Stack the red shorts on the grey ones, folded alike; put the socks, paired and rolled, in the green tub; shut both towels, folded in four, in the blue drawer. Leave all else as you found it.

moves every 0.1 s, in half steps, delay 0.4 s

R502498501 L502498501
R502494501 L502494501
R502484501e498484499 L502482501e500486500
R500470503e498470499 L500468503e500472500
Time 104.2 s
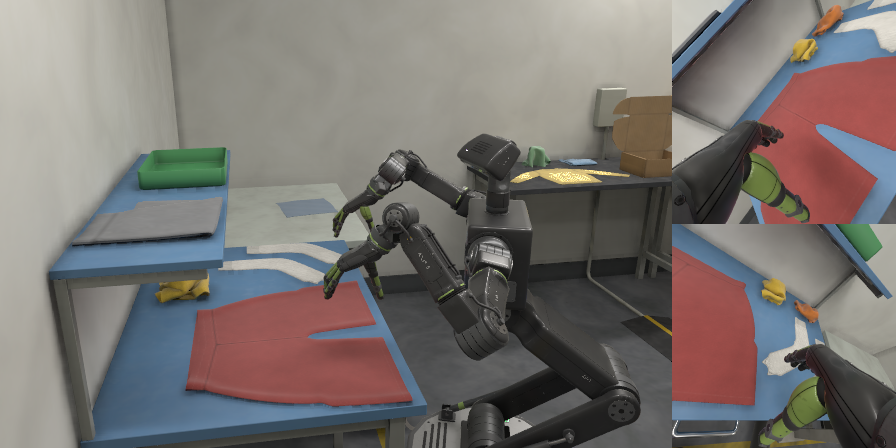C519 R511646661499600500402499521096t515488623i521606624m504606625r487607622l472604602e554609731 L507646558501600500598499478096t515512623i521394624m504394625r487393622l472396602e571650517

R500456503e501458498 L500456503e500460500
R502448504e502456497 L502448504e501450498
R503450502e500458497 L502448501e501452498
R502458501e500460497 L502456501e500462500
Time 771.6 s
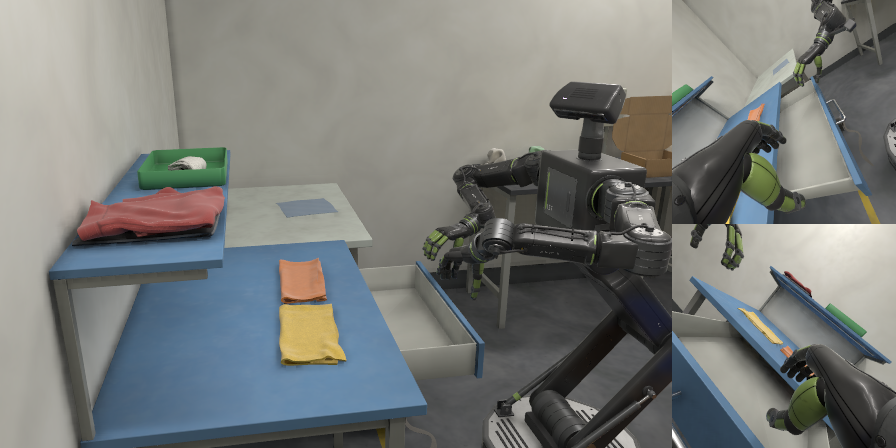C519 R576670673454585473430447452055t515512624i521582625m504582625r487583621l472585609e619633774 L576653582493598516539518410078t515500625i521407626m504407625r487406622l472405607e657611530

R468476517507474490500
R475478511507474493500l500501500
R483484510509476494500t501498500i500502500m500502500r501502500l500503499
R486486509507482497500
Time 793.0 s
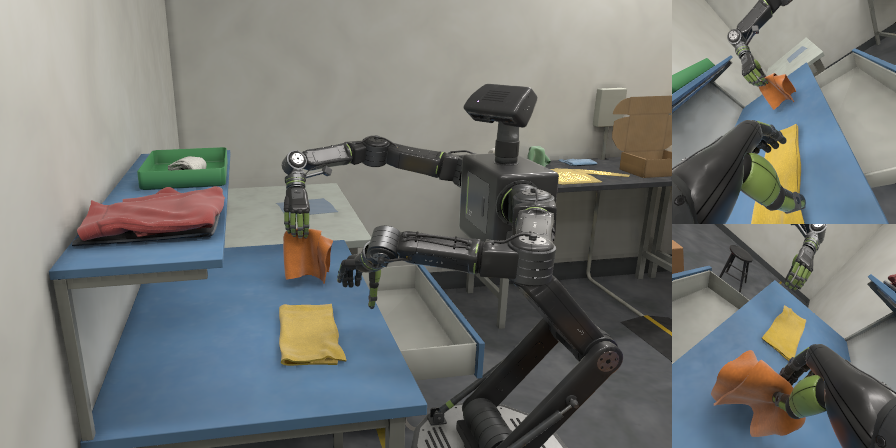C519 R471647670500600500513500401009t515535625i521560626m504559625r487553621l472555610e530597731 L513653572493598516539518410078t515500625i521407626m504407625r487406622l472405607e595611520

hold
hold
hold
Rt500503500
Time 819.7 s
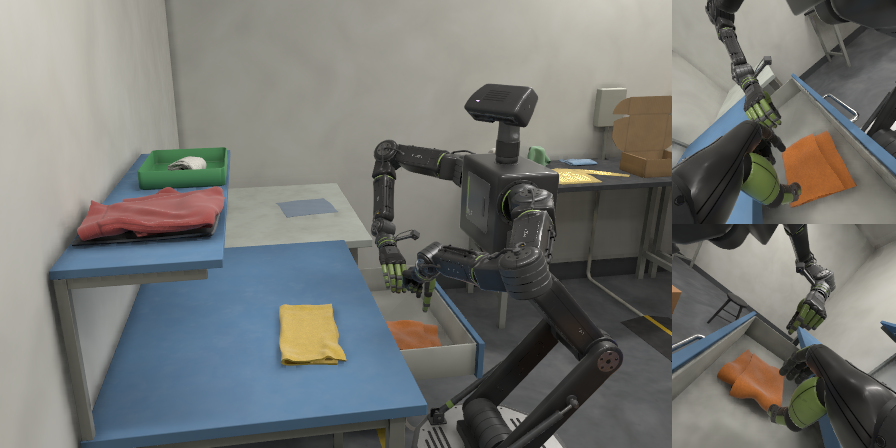C519 R545690660506591460513459410045t515517624i521577625m504577625r488577621l472579610e544606756 L556680616498599514515514402033t515486624i515420625m506456574r490460566l479461560e593618521

R502498497
hold
hold
hold
Lt500501500i500499501m500500501
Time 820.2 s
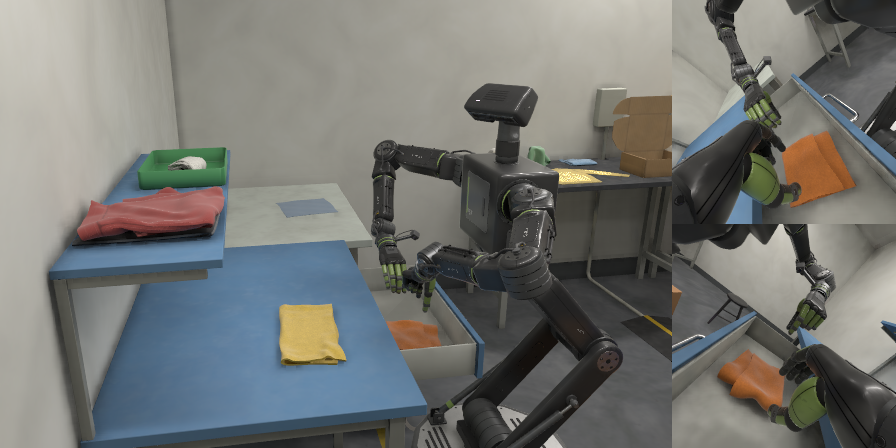C519 R545690660506591460513459410045t515517624i521577625m504577625r488577621l472579610e544606756 L556680616498599514515514402033t515486624i515420625m506456574r490460566l479461560e593618521

Lt500507501i501494501m499500512r500501505l500501501
Lt500513501i503482501m498484537r499500525l501502516
Lt500521500i505480500m498460548r497469552l499488539
Li502484498m499445536r496441550l494455546
Lt500512498i503491498m500456516r498440530l492434526
Lt500507498l492445504
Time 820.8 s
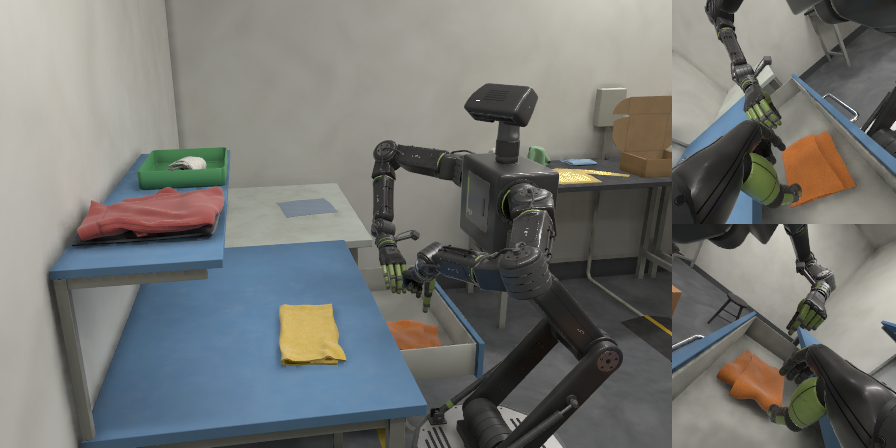C519 R545690660506591460514459410045t515517624i521577625m504577625r488577621l472579610e544606756 L556680616498599513515514402038t515490625i516417626m506457581r490461569l479462561e593618521

Li502494498m500488500r501486498l499475494
Lm500492500r500491498l500492496
hold
L500504500t500497501i501500500m500501500r500499499l500499500
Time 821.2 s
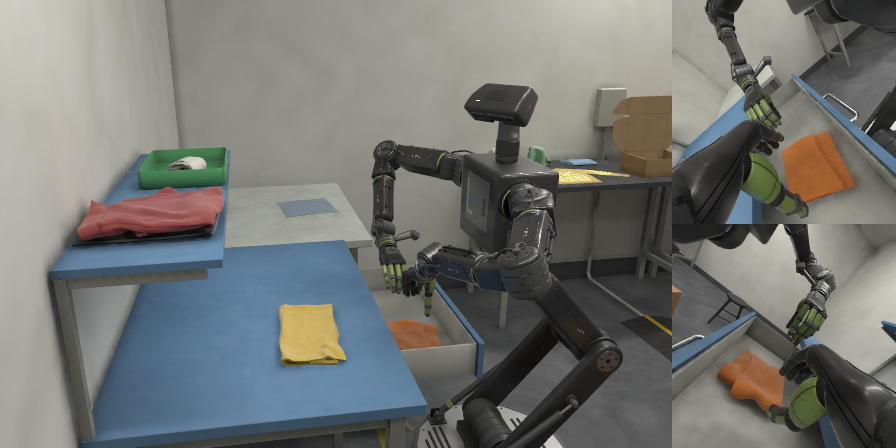C519 R545690660506591460514459410045t515517624i521577625m504577625r488577621l472579610e544606756 L556680616498599513515514402093t515509624i520399626m504403626r487405624l473411608e593618521

L498514499502500501500t500497501l500501501
L500520497t500495501i500502500m500504499r500505500l500503502
L500520497503500500500t500495502i500499500m500499500l500503502
L498522499t500491502i499500500m499500500r500504500l500504502
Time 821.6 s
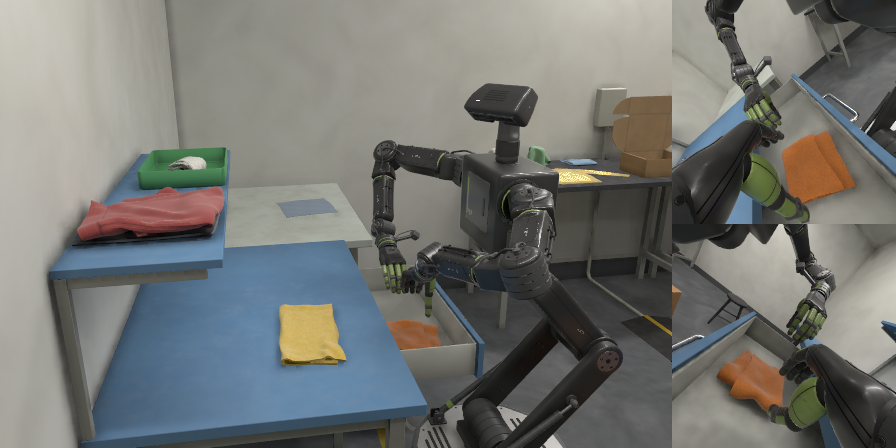C519 R545690660506591460513459410045t515517624i521577625m504577625r488577621l472579610e544606756 L556680616498599514515514402096t515512623i521397625m504394626r487394622l472396602e593618521

L498522499502500501500t500496500m500505500r500504500
L498520499503500502500t500496500i500506499m500505500r500505500l500502501
L498520499m500505500r500505500
L498520499503500500500t500497500i500508499m500505500r500505500l501506503
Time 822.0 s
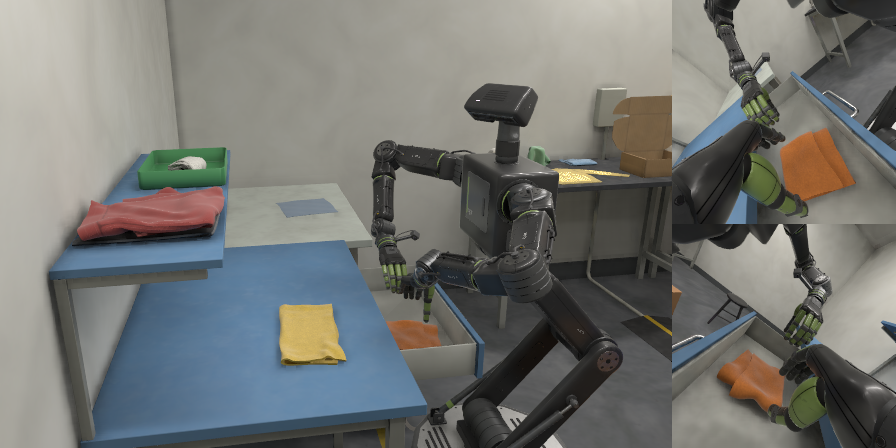C519 R545690660506591460513459410045t515517624i521577625m504577625r488577621l472579610e544606756 L555684616498599515515515402093t515507624i521401626m504397625r487399622l472399604e593620522

L497520498t500497500i500502500m500505500r500505500l501502501
L497522498502500501500t500497500i500505500m500505500r500505500l501507503
L498522499502500501500t500497500m500505500r500505500l500503501
L498522499502500501500t500497500m500505500r500505500l500504502e497506500
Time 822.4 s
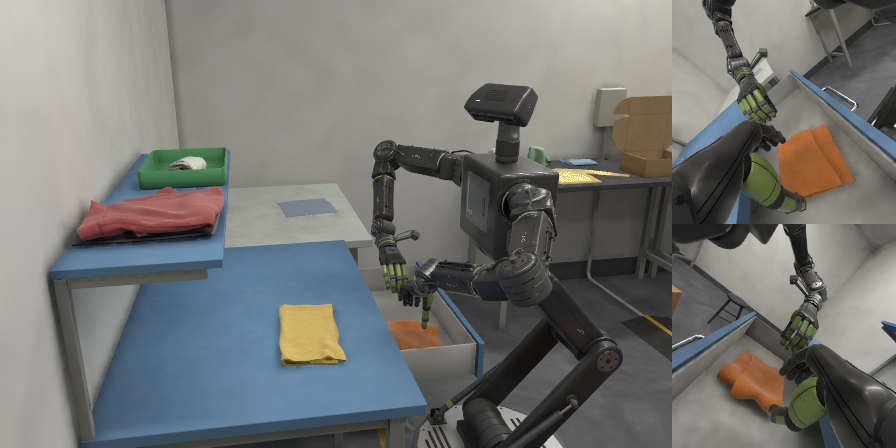C519 R545690660506591460514459410045t515517624i521577625m504577625r488577621l472579610e544606756 L554690615497599517514517403083t515502625i521406626m504402625r487404622l472402605e593623522

L500524497504500501500t500497500i500503500m500505500r500504500l500504501e499508502
L498528499t500497500i500505500m500505500r500505500l500504500
R502498501 L500528500502500501500t500497500m500505500l500504500
L500528500503500502500t500491500i500505500m500505500r500505500l500505500
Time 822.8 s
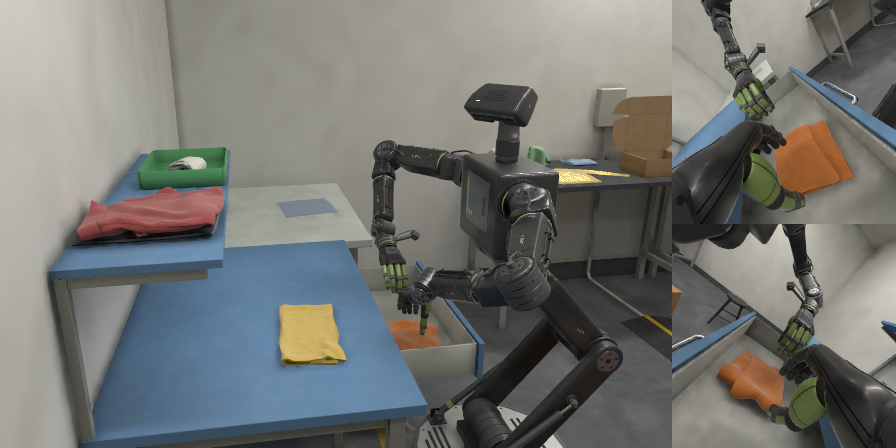C519 R545690660506591460514459410045t515517624i521577625m504577625r488577621l472579610e544606756 L553695615498598518514519403073t515498625i521411625m504408625r487411621l473409609e592625523

L501528498504500501500t500497500i500504500m500505500
L501528498t500491500i500505500m500505500r500505500l500505500
L498528499502500501500t500497500m500505500l500503500
L500522500
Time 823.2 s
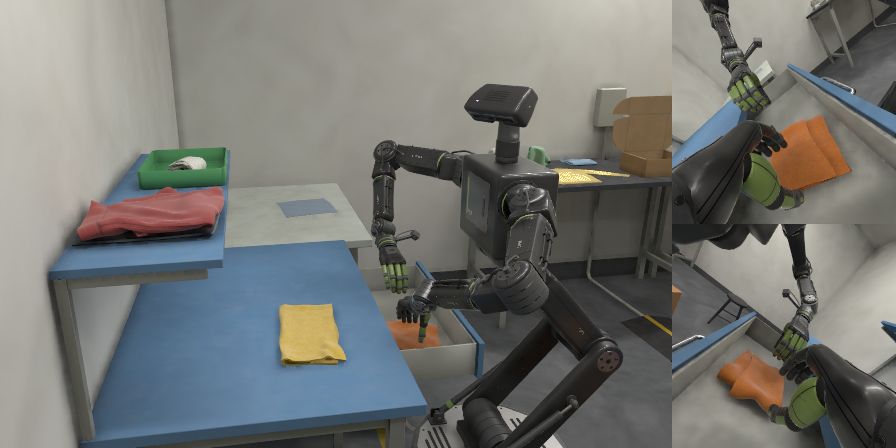C519 R545690660506591460513459410045t515517624i521577625m504577625r488577621l472579610e544606756 L553701615497598521514521403064t515494625i521416625m504414625r488416621l473414609e592628523

L502510501502500501500m500501500
Lt500495500i500504500m500501500
Lt500498500i500501500
Lt500496500i500502500m500502500
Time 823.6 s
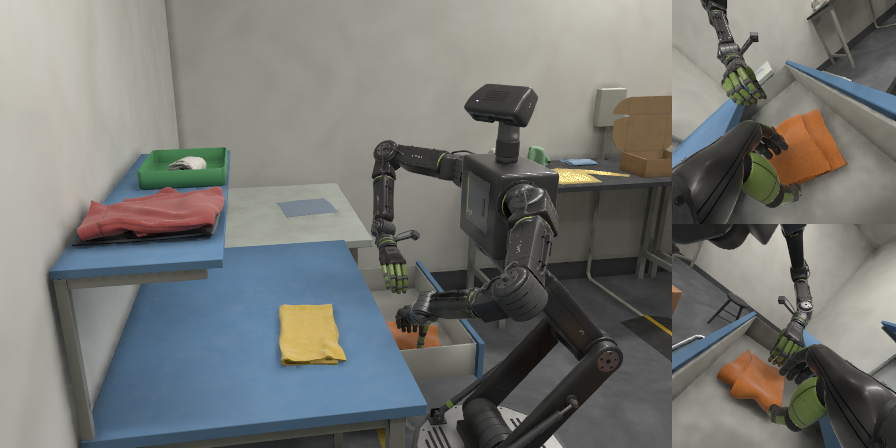C519 R545690660506591460513459410045t515517624i521577625m504577625r488577621l472579610e544606756 L553708614497597523514523404051t515487625i521421625m504420625r488421622l473419609e592632524

L501502498t500500499i500499500m500501500
L501508498503500500500i500499500
L502512501504500501500t500501500
L503514502504500501500
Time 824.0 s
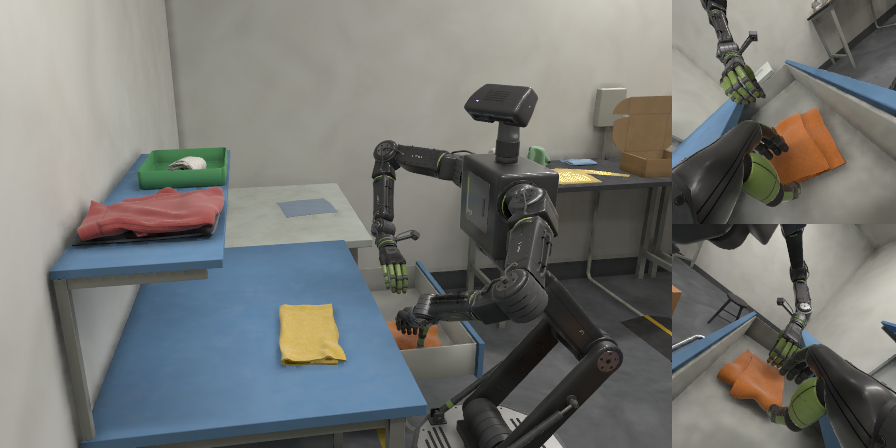C519 R545690660506591460514459410045t515517624i521577625m504577625r488577621l472579610e544606756 L553708615496597523514524404047t515484625i521423625m504422625r488421622l473419609e592633525

L502514501504500501500r500501500l500501500
L503514500504500501500
L501510498
hold
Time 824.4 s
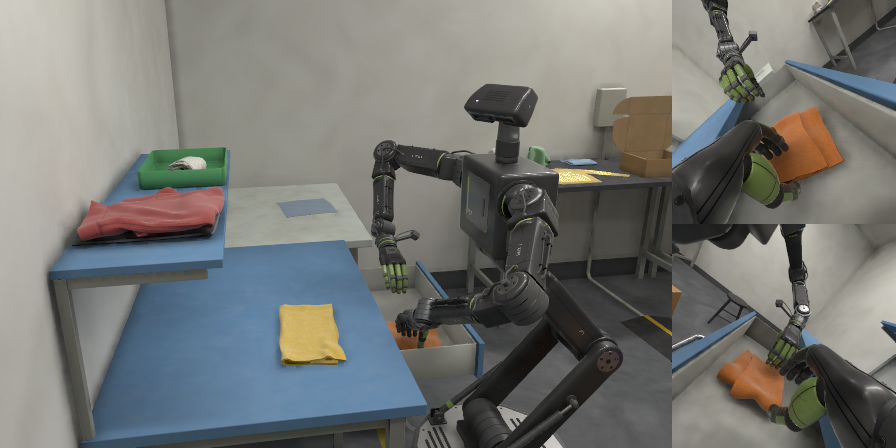C519 R545690660506591460513459410045t515517624i521577625m504577625r488577621l472579610e544606756 L553711615496597526514526404047t515484624i521423625m504423625r488421622l473419609e593634525

hold
L502498501
hold
L502500501
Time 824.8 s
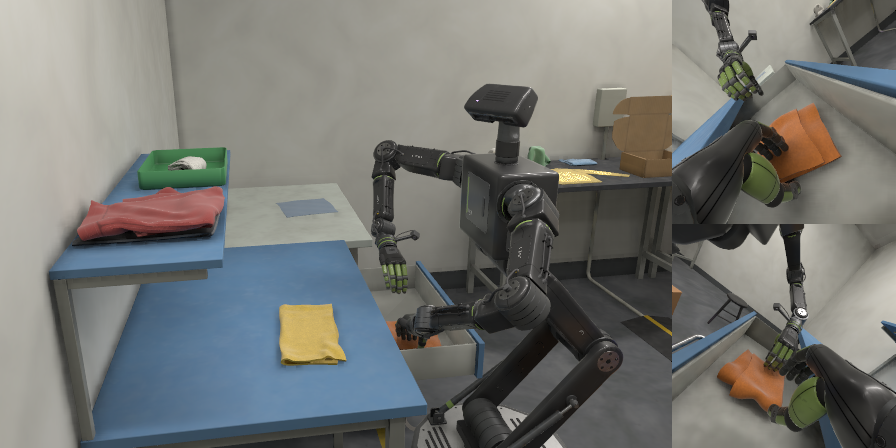C519 R545690660506591460513459410045t515517624i521577625m504577625r488577621l472579610e544606756 L553713615496596528514528405047t515484625i521422625m504423625r488422622l473420609e594637526

L502502501
L502502501
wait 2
L503502500
L503504500
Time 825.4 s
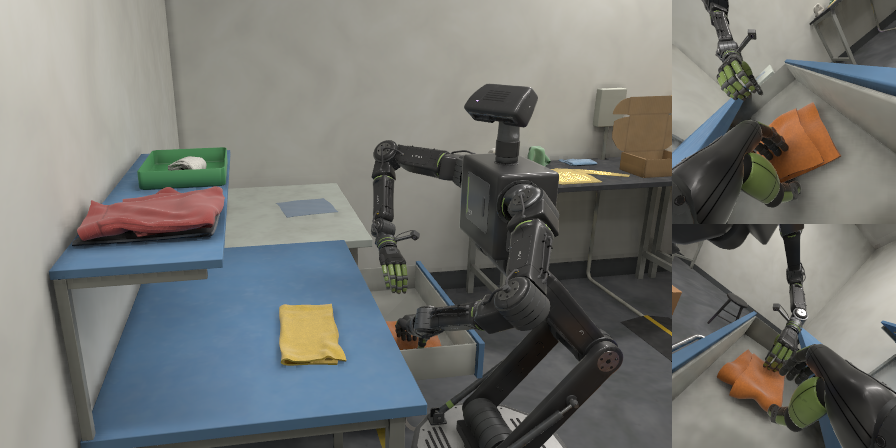C519 R545690660506591460513459410045t515517624i521577625m504577625r488577621l472579610e544606756 L553714615496596528514528405047t515484625i521422625m504423625r488422622l473420609e594638526

hold
L500500500
hold
hold
hold
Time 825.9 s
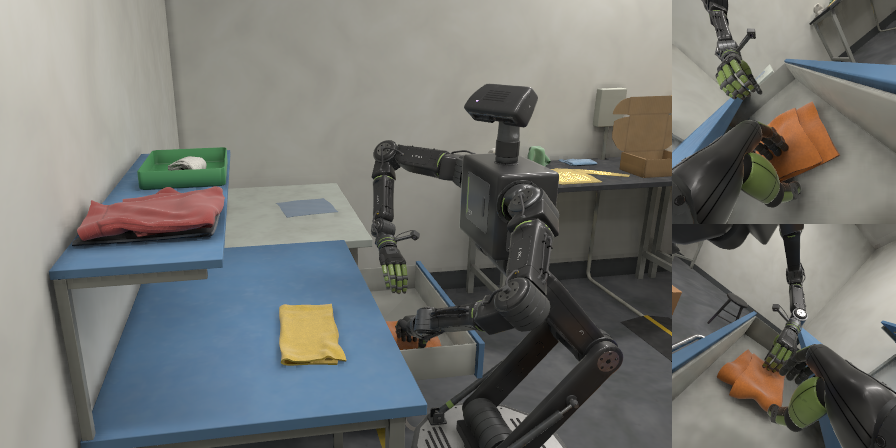C519 R545690660506591460514459410045t515517624i521577625m504577625r488577621l472579610e544606756 L553715615496596528514528405047t515484625i521422625m504423625r488422622l473420609e594638526

L503500500
L503502500
L502502501
hold
hold
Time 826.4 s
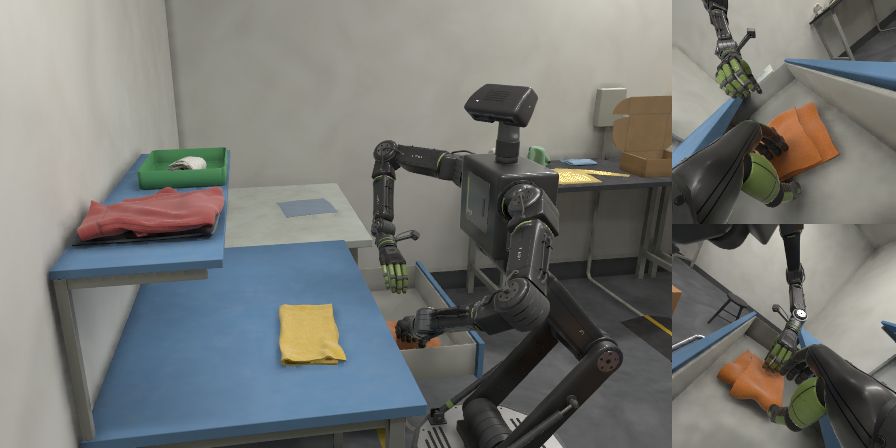C519 R545690660506591460514459410045t515517624i521577625m504577625r488577621l472579610e544606756 L553715615496596528514528405047t515484625i521422625m504423625r488422622l473420609e594639526

Lt500495500i500502500m500501500r500506500l500506500
L501500506t500486498i500507499m500504499
L501500508497500500500t502473493i500514497m500508498
Lt502469490i500517496m500510497r500504500l500504500
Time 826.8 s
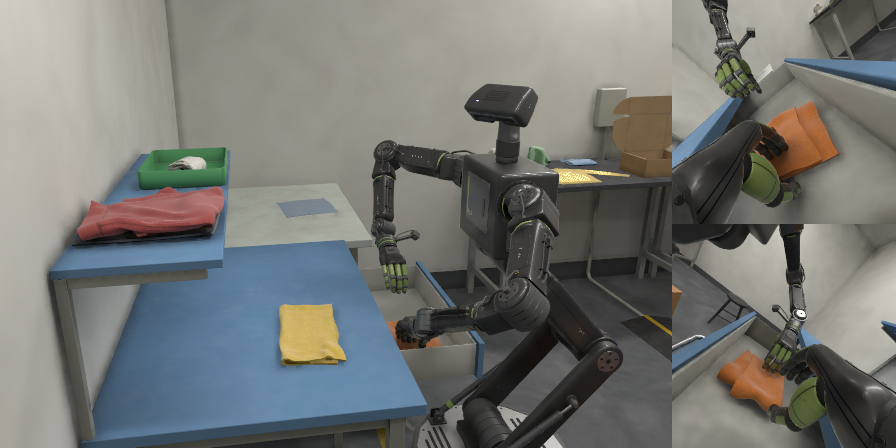C519 R545690660506591460514459410045t515517624i521577625m504577625r488577621l472579610e544606756 L553715615496596528514528405047t515484625i521422625m504422625r488422622l473420609e594639526

L502498504500500500500t503472489i500517496m500511498r500505500l500505500
L500498503503500500500t502482493i500513497m500510498r500506500l500506500
L499500504504500501500t501492498i499510498m500507500r500506500l500506500
Lt500497500i499508499r500506500l500505500
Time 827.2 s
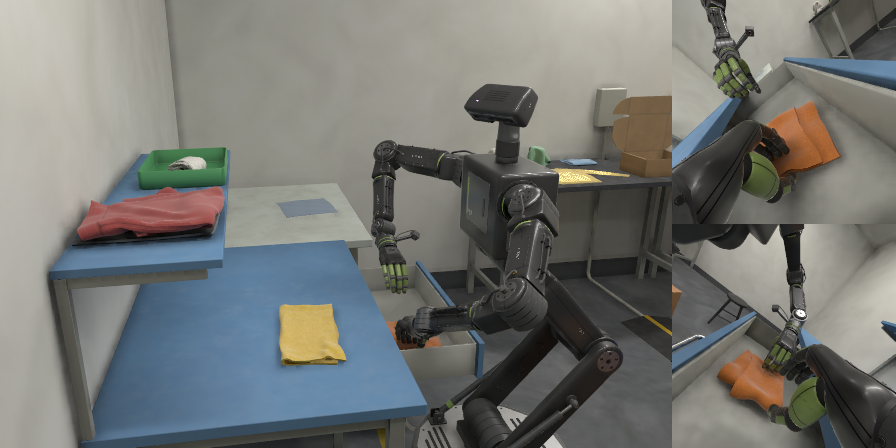C519 R545690660506591460513459410045t515517624i521577625m504577625r488577621l472579610e544606756 L553715616496596526514527405021t516466621i521432624m504428624r488428622l473426609e593639527

L502500504502500501500t500501501i499506499m500504500r500505500l500505500
L502500504504500501500t500504503i500504500r500505500l500505500
Lt500506503i500503500m500502500
L502500501500500500500t499507503i500501500m500500501r500503500l500503500
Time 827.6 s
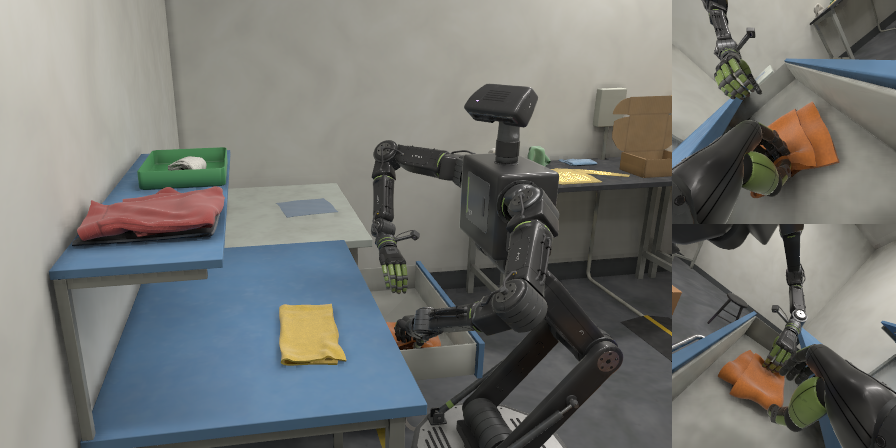C519 R545690660506591460514459410045t515517624i521577625m504577625r488577621l472579610e544606756 L552715616496596529514529405002t517453618i521438623m504436624r488435621l472433609e593639527

Lt500506503m500500501r500503500l500502500
Lt500506502
Li501499501
Lt500503501r500502500l500501500
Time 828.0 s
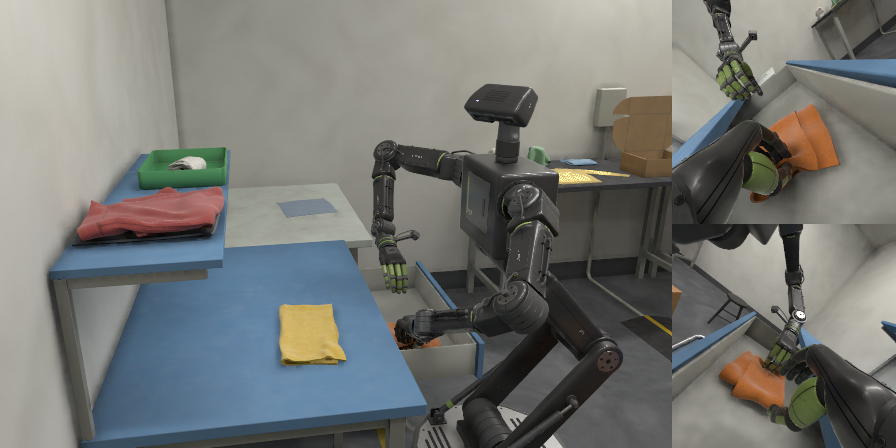C519 R545690660506591460514459410045t515517624i521577625m504577625r488577621l472579610e544606756 L552715617496595530514531406004t516458621i520440624m504438624r488439622l472438609e594641527

Lt500503501
hold
Li500499500
L502498501504500501500t500503501i500498500m500498501r500499499l500497500
L500496503509500501500t500506501i500495501m500495501r500494499l500492500
L500494503509500501500t500508501i500494501m500494501r500491500l500491500
L502494504509498501500t500507500i500494500m500494500r500491500l501492500
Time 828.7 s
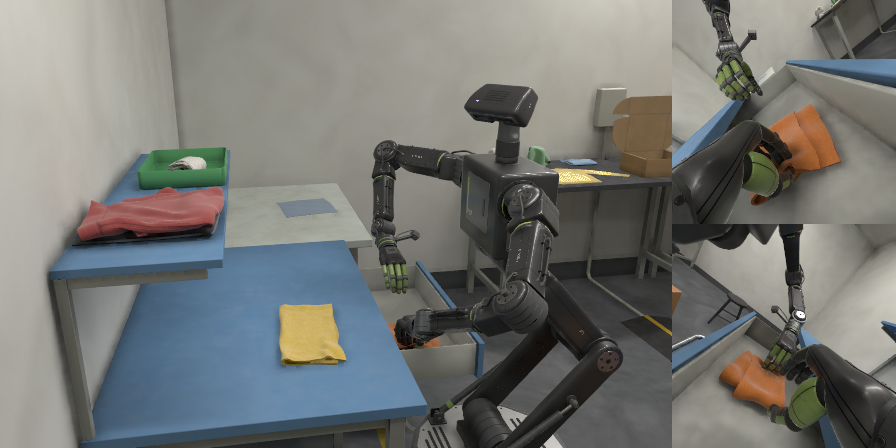C519 R545690660506591460514459410045t515517624i521577625m504577625r488577621l472579610e544606756 L552715617496595530514530406012t515466624i521439625m504439624r487441622l472441609e594640527

L501494506509500501500t500505500i500497500m500496500r500495500
L501494506507500500500t500505500i500496500m500496500r500495500l500495500
L501496506l500496500e494498501
L500496507497500500500t500505500i500494500m500495500r500495500l500494500e487492501
